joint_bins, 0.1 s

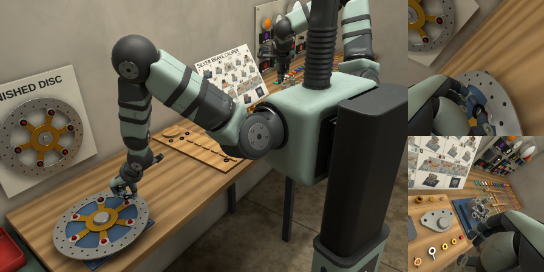R joints 159 25 29 122 67 -11 32, 453 -297 1072, 0 0 -100, 62 -79 0, 23, tips 13 21 104, 20 58 105, 5 57 105, -9 34 55. L joints 158 37 -34 133 3 28 -19, 360 445 900, -1 0 -100, -85 -52 1, 7, tips 15 -25 90, 15 -53 92, 6 -37 53, -8 -36 47. Torso joints 724. Base. Camera -409 618 1511, 75 -45 -49, -55 -83 -8

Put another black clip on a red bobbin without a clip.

128 128 128 128 128 128 128 74 128 128 128 128 128 128 128 128 128 128 128 128 127 128 126 127 125 128 127 0 128 128 128 128 128 128 128 128 128 128 128 128 128 128 128 128
